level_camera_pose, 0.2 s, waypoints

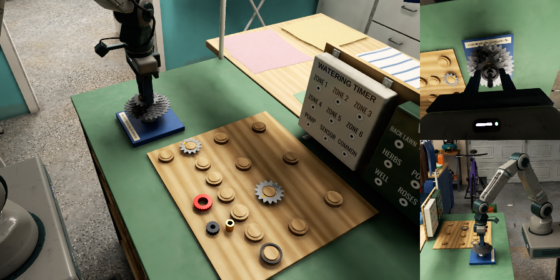R -164 495 726, 0 100 0, -47 0 88, 43. Base. Camera 1461, 1 67 74, 100 -1 0
R459624431500600500453500588043 B500500500

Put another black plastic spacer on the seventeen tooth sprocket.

R459625431500600500453500588033
